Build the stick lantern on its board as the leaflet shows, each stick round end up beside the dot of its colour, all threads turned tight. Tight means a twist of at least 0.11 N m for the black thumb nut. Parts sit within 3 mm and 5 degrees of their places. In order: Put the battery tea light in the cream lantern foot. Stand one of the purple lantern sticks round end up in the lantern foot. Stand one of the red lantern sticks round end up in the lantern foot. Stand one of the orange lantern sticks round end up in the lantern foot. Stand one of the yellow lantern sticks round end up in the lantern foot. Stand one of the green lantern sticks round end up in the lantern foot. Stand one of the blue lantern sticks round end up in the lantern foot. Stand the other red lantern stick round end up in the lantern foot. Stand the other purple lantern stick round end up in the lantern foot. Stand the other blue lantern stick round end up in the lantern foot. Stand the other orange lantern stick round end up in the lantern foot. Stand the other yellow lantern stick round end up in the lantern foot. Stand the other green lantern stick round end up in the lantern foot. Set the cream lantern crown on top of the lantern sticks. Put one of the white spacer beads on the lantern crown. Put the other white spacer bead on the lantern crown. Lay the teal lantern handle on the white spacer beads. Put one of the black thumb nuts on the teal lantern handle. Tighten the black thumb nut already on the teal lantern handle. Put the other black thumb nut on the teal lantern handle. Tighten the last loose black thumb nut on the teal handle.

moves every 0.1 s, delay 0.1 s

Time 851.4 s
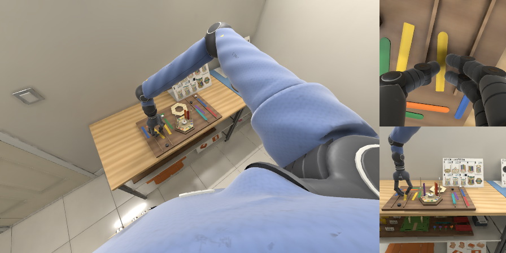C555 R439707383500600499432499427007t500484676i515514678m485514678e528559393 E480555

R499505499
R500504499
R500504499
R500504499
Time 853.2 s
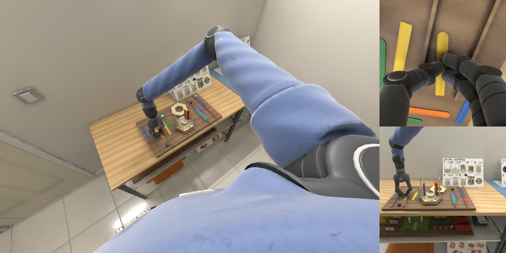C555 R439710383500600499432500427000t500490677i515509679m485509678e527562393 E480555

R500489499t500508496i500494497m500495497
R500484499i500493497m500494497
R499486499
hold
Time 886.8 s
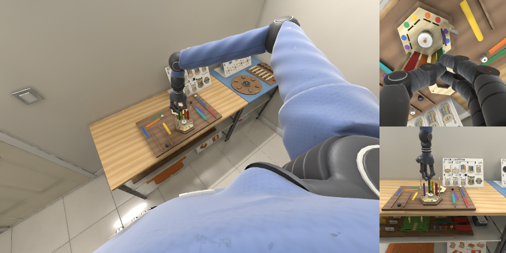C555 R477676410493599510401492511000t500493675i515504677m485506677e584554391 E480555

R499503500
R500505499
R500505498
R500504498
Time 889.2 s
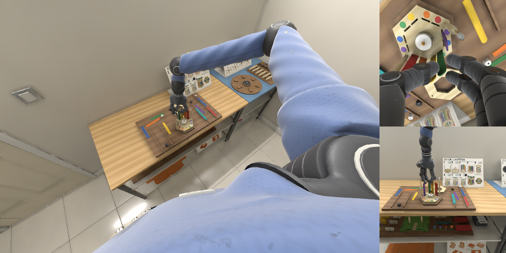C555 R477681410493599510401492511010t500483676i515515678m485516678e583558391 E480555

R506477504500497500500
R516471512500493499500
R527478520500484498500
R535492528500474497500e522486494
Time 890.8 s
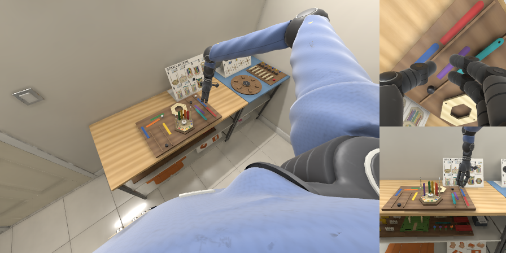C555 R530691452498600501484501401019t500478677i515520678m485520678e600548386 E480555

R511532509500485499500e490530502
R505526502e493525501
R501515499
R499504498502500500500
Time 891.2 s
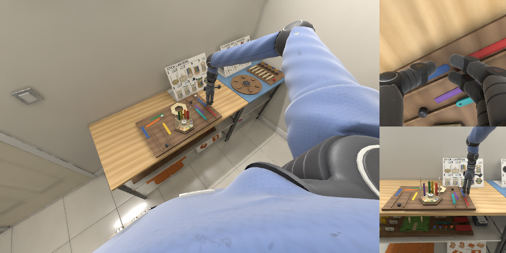C555 R537705457499600499508500400019t500478677i515520678m485520678e596557387 E480555

hold
hold
R499498499500500500500
R499500499
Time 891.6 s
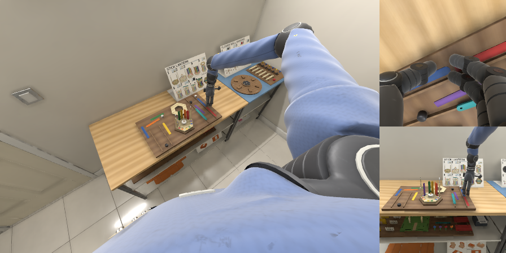C555 R536706457499600501508501400019t500478677i515520678m485520678e596558387 E480555

R499501498
R499502498
R499503498
R499504498
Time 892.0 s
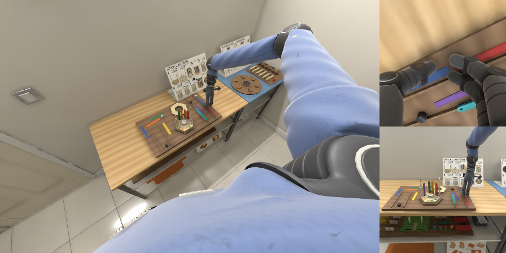C555 R536707457499600501508501400019t500478677i515520678m485520678e596559387 E480555

R499503499
R499503499
R500504499
R500504499
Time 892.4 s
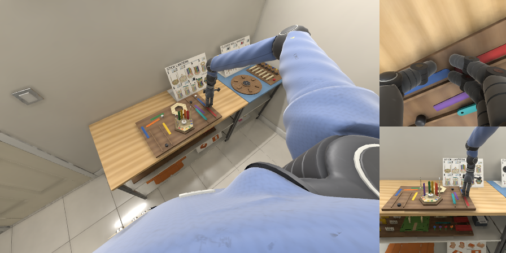C555 R536710457499600501508501400019t500478677i515520678m485520678e595560387 E480555

R500498498
hold
hold
R499498499
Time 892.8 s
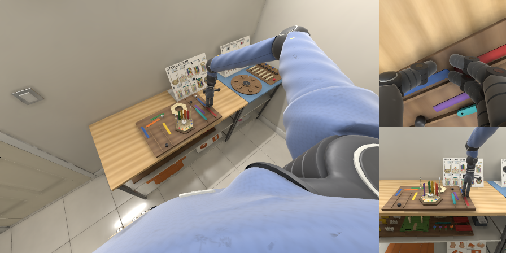C555 R536710457499600501508501400019t500478676i515520678m485520678e595560387 E480555

hold
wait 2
R500499500
R501499503
R503499505
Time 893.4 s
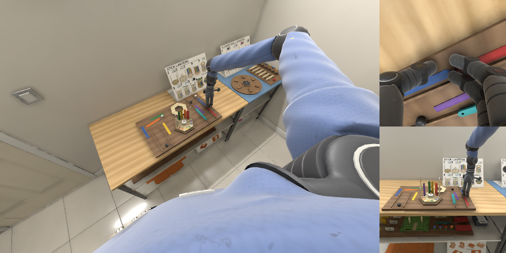C555 R536710458499600501508501400019t500479676i515520678m485520678e595560387 E480555

R503499505
R504499505
R504499505
R504499505t500499501
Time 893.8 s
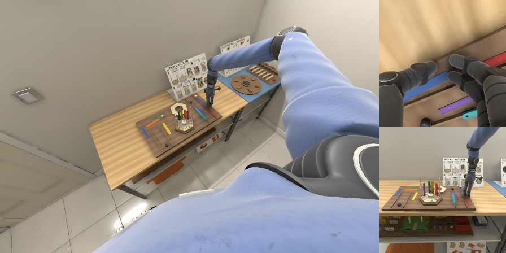C555 R538710460499600501508501400019t500479676i515520678m485520678e594561387 E480555

R503499505
R503499505
R502498503
R501497500
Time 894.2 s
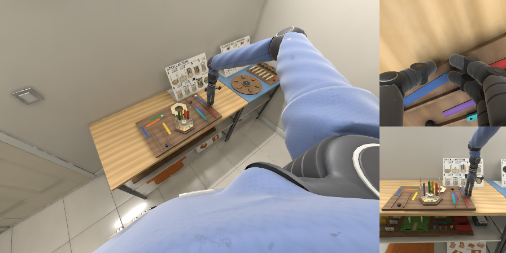C555 R540710463499600501508501400020t500478677i515520678m485520678e593561388 E480555

R500493498t500501499
R499489497
R499491498
hold
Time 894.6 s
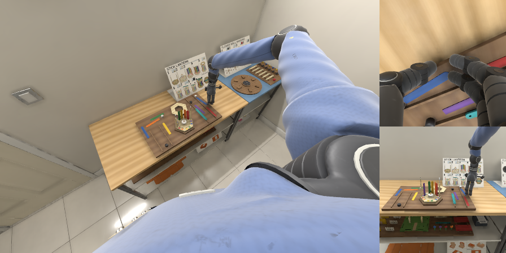C555 R540707463499600501508501400019t500479676i515520678m485520678e594560387 E480555

hold
hold
R499492499500503500500t500503500i500496500m500497500
R498486499500508500500t500504500m500496500
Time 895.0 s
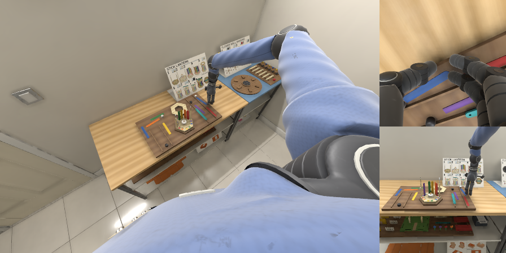C555 R540707463499600501508501400018t500479676i515520678m485520678e594560387 E480555

R494484499500519500500i500495500
R489486499500530500500t500500501i500499500m500501500
R485488501500537500500t500503499i500497499m500498499e491509503
R483491502500540499500t500502500i500499500m500498500
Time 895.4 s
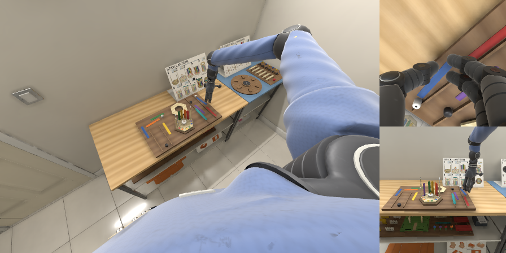C555 R536701463499600501473501404012t500482677i515516678m485517678e595560387 E480555

R483496501500536500500t500504499i500498500m500498500
R486502500500530500500t500506498i500495499m500495499
R492508500500519500500t500500501i500500501m500499501
R496512499500508500500t500498501
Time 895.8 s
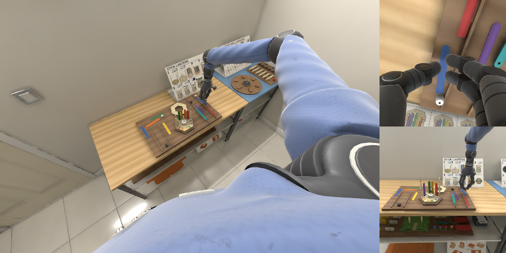C555 R530701464500600501430500429003t500487675i515512677m485514677e592564387 E480555

R500507499i500502501
R500501498i500501500
hold
hold
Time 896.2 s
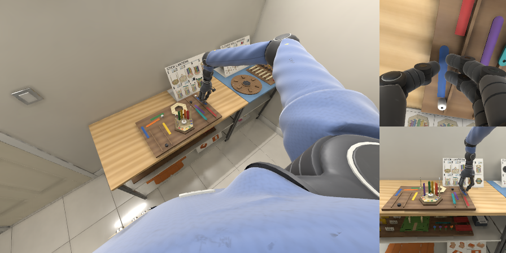C555 R530704464500600501427500431008t500484677i515514678m485514678e591567387 E480555

hold
R499500498
R499502498
R499503498
R499503498
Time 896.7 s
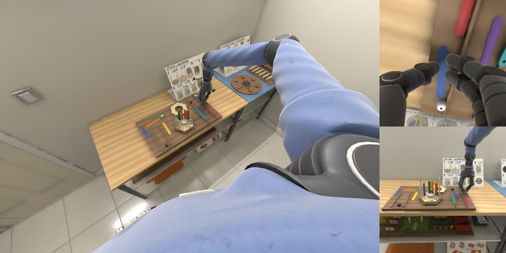C555 R530705464500600501427500431008t500484677i515514678m485514678e591567387 E480555

R499503499
R499503499
R500504499
R500504499
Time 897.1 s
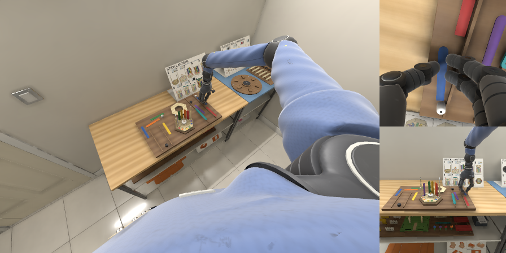C555 R530707464499600501427500431008t500484677i515514678m485514678e590569387 E480555

R500504498
R499504498
R499504498
R500498498
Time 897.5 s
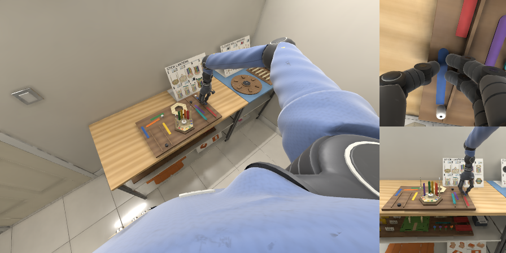C555 R530710464500600501427500431007t500484676i515514678m485514678e589570387 E480555

hold
hold
R499498499
hold
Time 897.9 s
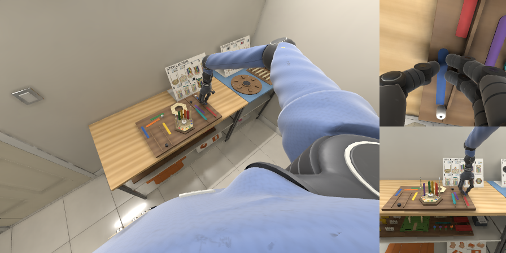C555 R530709464500600501427500431008t500484677i515514678m485514678e590570387 E480555

hold
Rt500504500i500496500m500495500
Rt500505500i500495500m500494500
Rt500505500i500495500
Rt500505500i500495500m500495500
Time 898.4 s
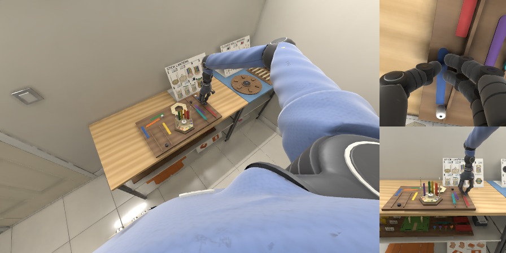C555 R530709464499600501427500431000t500488677i515511678m485510679e589570387 E480555

Rt500502499i500498499m500498499
R499495499t500505498i500496498m500495498
R499491499t500507497i500494498m500493497
R500486499t500508497i500494498
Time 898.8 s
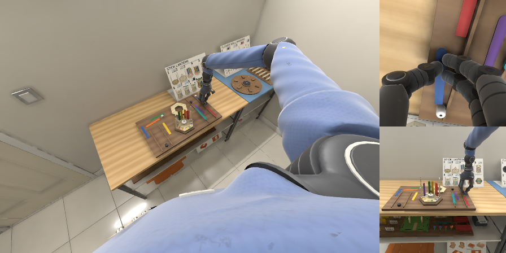C555 R530708464499600501427500431000t500489677i515508678m485508678e590570387 E480555

R500484498
R499488498
hold
hold
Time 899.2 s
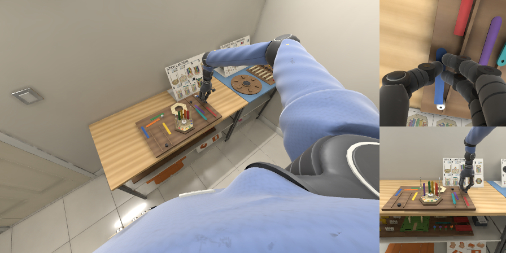C555 R530704464499600501427500431000t500489677i515508678m485508678e591567387 E480555

hold
R499491495500501501500
R497484489500503503500
R495482479501509509500e533492489
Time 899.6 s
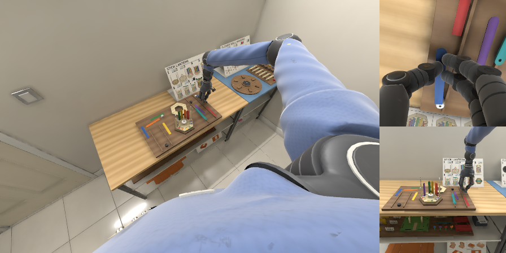C555 R530702463498600501426500432000t500489677i515508678m485508678e593567387 E480555

R492484469501515516500
R493485465500520522500
R492487466498524526500
R492488467495527528500
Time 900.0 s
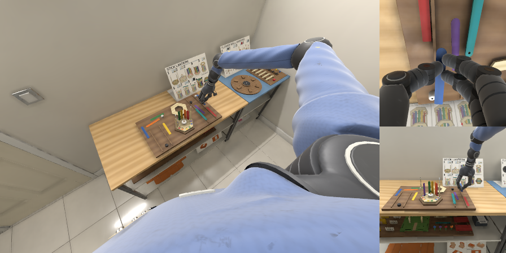C555 R526696451475597506414480452000t500489677i515508678m485508678e614566378 E480555

R491489467492528529500
R492490467490529529500e553519455
R492490468488528529500e547517455
R492490469487527529500e540518457
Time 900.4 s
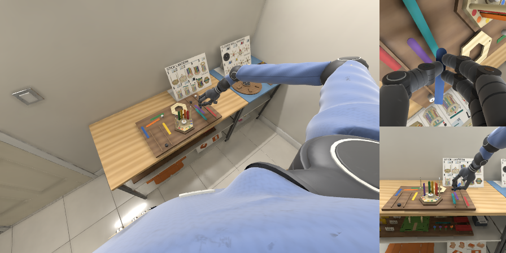C555 R521691438442581513418443494000t500489677i515508678m485508678e640574359 E480555

R492492470486526528500e533516461
R492493471485526527500e527516465
R492493470484526528500e522517468
R492493470483526529500e518517471
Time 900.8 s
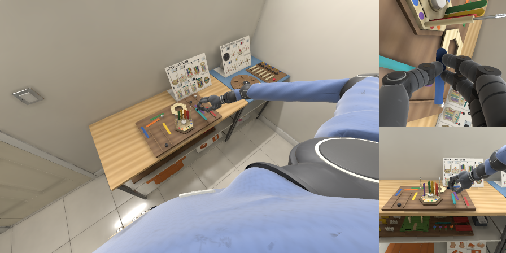C555 R517687426423558526452420536000t500489677i515508678m485508678e654580343 E480555

R491493470483525529500
R490494470482525529500
R489494469481525530500
R489494469481524531500
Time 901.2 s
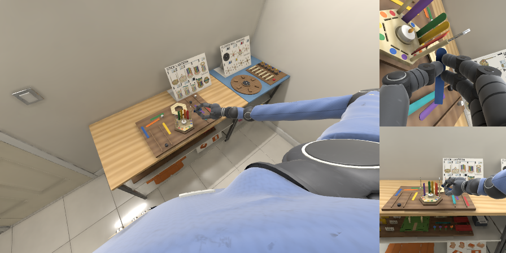C555 R513684414417533544505426567000t500489677i515508678m485508678e660587332 E480555

R488495468482524532500e492540487
R488495469482524532500
R486496469482523533500
R485497469483522532500
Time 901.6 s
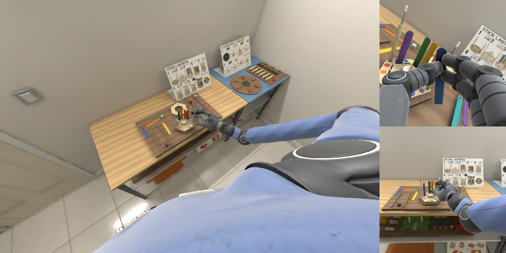C555 R508681402425512565557462573000t500489677i515508678m485508678e658602326 E480555

R483500472487519526500
R481503476492514519500e472552487
R484508488496508511500
R488510499499504505500
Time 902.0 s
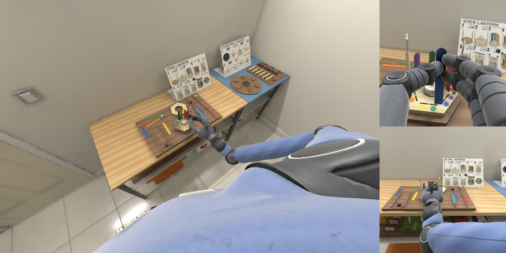C555 R502681392440502580580498560000t500489677i515508678m485508678e648625320 E480555

R494506502
hold
R499499499
hold
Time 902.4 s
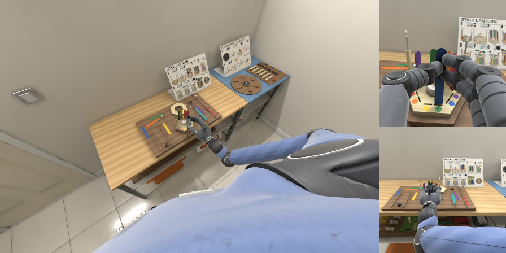C555 R500684393442500581581500558000t500489677i515508678m485508678e644631319 E480555

hold
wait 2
R498499501499499500500
R498500501
R499502500
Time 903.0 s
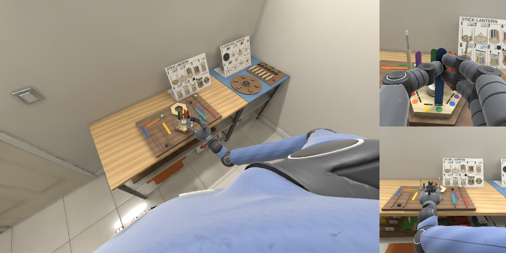C555 R499684394441501581581501559000t500489677i515508678m485508678e644631320 E480555

R499504499
R499504499
R499504498
R499504498
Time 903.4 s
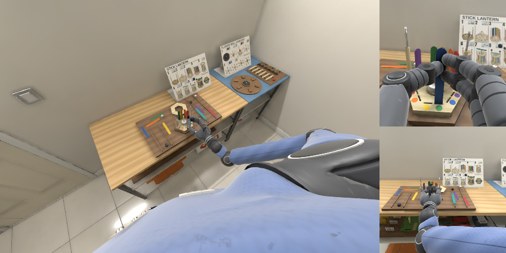C555 R499686394441501581581501559000t500489677i515508678m485508678e643631320 E480555

R499505499
R500505499
R500504499
R500504499
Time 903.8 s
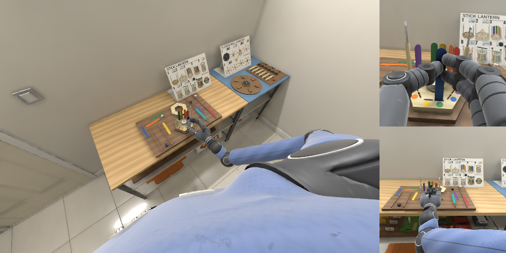C555 R499688394441501581581501559000t500489677i515508678m485508678e643633319 E480555

R499504499
hold
hold
R500499498
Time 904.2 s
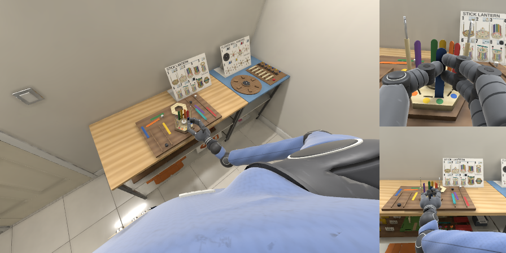C555 R499690394441501581581501559000t500489677i515508678m485508678e642634319 E480555

Rt500506497i500496498m500495498
Rt500500498i500502499m500501499
Rt500494500i500507500m500507500
Rt500492500i500509500m500509500
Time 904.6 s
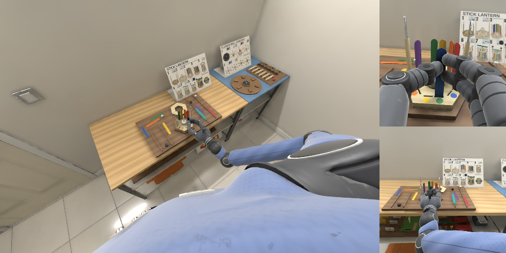C555 R499690394441501581581501559000t500489676i515509677m485508678e642634319 E480555

hold
hold
hold
hold
R501494497
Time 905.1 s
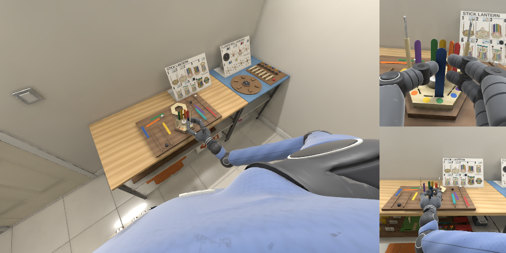C555 R499690394441501581581501559013t500481676i515517678m485517678e642634319 E480555

R503488495501499499500e507489503
R504485494505494491500e515475508
R504487495512486480500e524458514
R504488497518480473500
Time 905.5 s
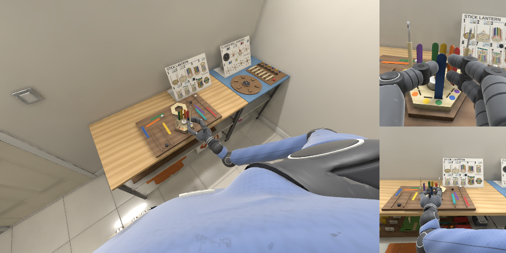C555 R500687392438502579578494562013t500481676i515517678m485517678e645629320 E480555

R503490498521477470500
R502490499524475470500
R502490499526473471500
R503491499527472473500
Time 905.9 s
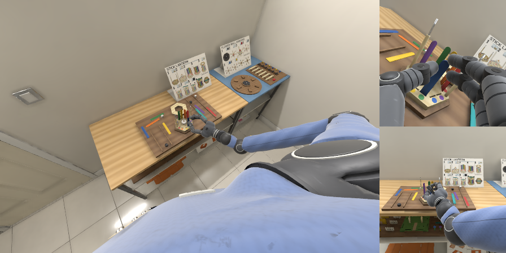C555 R501683391420512558544446571013t500481676i515517678m485517678e656607326 E480555

R503491499527472474500e511455512
R502491500528472476500e507461512
R500490501529471478500e504468511
R500490501530470479500e500473512
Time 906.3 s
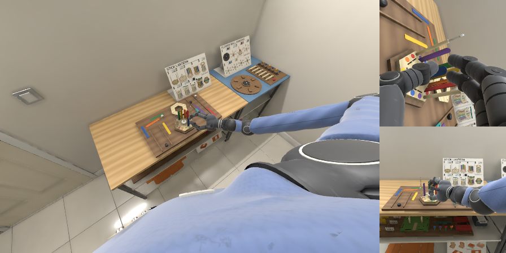C555 R502680390409527532491412547013t500481676i515517678m485517678e660589331 E480555

R500489501530469481500e497475515
R499489501529468482500
R498490501529468483500
R497490502529467484500
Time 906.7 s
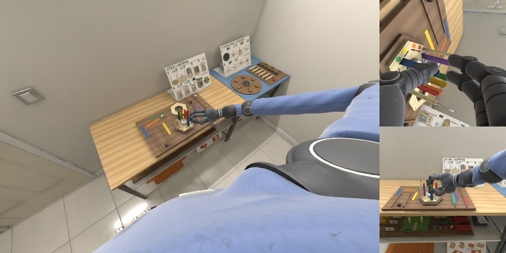C555 R502677390411544508455411493013t500481676i515517678m485517678e659579336 E480555

R497490503529466484500
R495491504528465485500
R494492504527465486500e472486534
R493492504526464486500e468482537
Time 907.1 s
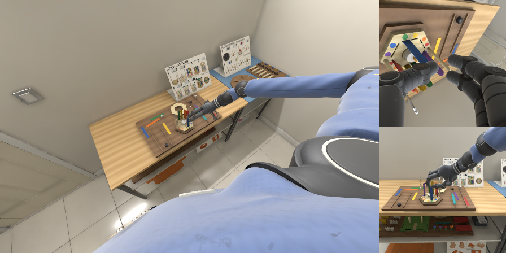C555 R501674391424564491456438435013t500481676i515517678m485517678e653574347 E480555

R494493504525463486500
R493494504523462486500
R493495504522461485500
R492495505521460485500e450477540
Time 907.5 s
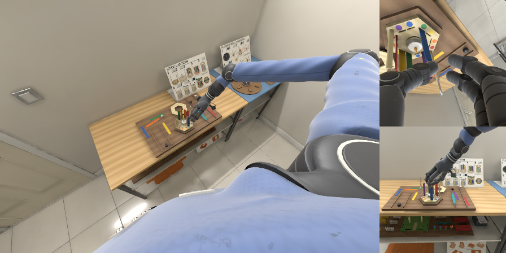C555 R500673392445582483493475403013t500481676i515517678m485517678e639567361 E480555

R492496504520460484500
R492496504518460483500
R491496503516459482500
R491497503514459481500e429475534
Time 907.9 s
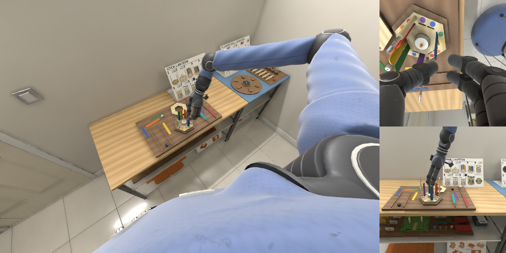C555 R498673394475596486547499412013t500481676i515517678m485517678e618558377 E480555

R492498503512459480500e425473531
R492499503509461479500
R492501503507463478500
R493507502505470480500e425488515
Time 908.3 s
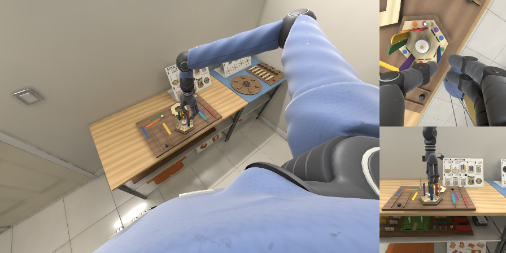C555 R496674396508600498588492454013t500481676i515517678m485517678e588548390 E480555

R494515502504481487500e442488509
R497518500502490493500e460492504
R499514500e477495502
R501511498e490500501
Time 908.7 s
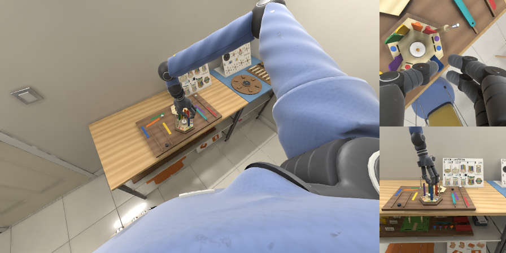C555 R495678398526596508595475482013t500481676i515517678m485517678e565541394 E480555

R499501499501500500500e495499500
hold
hold
hold
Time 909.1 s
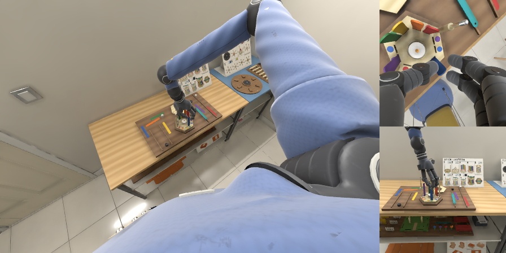C555 R495680397527596509595474483013t500481676i515517678m485517678e561539394 E480555

hold
Rt500504500i500496500m500495500
Rt500505500m500494500
Ri500496500
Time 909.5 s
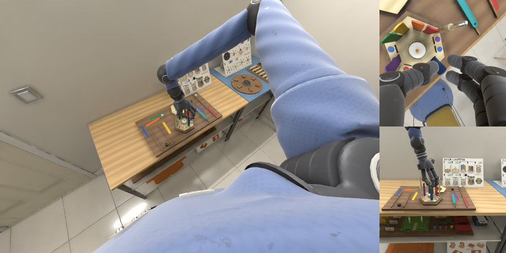C555 R495680398527596509595474483010t500483676i515516678m485515678e561539394 E480555

Rt500505500i500495500m500494499
Rt500505500m500494500
Ri500495500
R499497499t500501500i500498500m500501500
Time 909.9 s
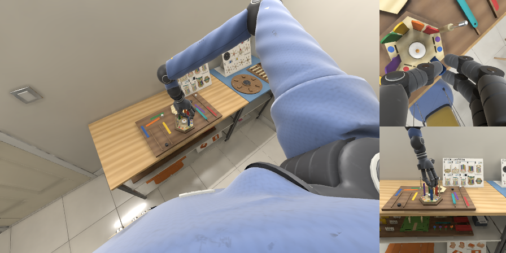C555 R495680398527596509595474483000t500489676i515511678m485508678e561539394 E480555

R500491499t500504499i500497499m500497499e497488499
R499483500500498500500t500508497i500495498m500494497e494474498
R493472502499489501500t500512495i500492497m500490496e499470497
R487465506498478502500i500493497e503469495
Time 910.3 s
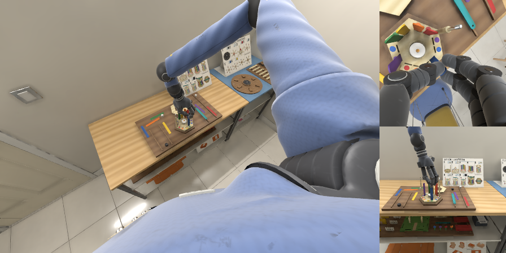C555 R494675398527596510596475486000t500493676i515507677m485507678e560533394 E480555

R482466510498468502500i500493497m500491496e505473495
R477473513499462502500m500490496e505483496
R472488513500459501500e501496499
R470505510502460500500e495508502
